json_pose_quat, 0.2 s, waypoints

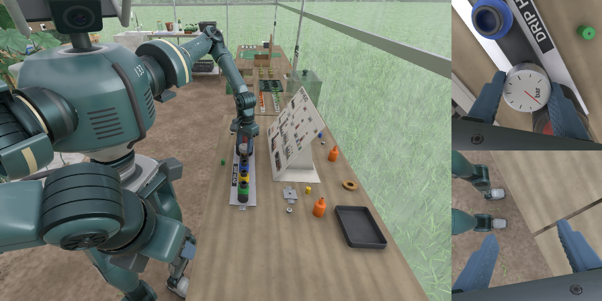R 381 -173 303, -6 43 -90, 99 16 1, 66. L 237 430 104, 0 1 -100, -95 32 0, 46. Base. Camera 579 -326 648, -41 72 -56, 87 49 -1
{"right": {"position": [0.381, -0.173, 0.303], "rotation": [0.166, -0.632, -0.743, -0.145], "gripper": 0.066}, "left": {"position": [0.237, 0.430, 0.104], "rotation": [0.003, -0.582, 0.813, 0.003], "gripper": 0.046}, "base": [0.000, 0.000, 0.000]}

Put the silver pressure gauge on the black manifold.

{"right": {"position": [0.381, -0.174, 0.303], "rotation": [0.166, -0.632, -0.743, -0.146]}, "left": {"position": [0.238, 0.429, 0.103], "rotation": [0.003, -0.571, 0.821, -0.001], "gripper": 0.041}}
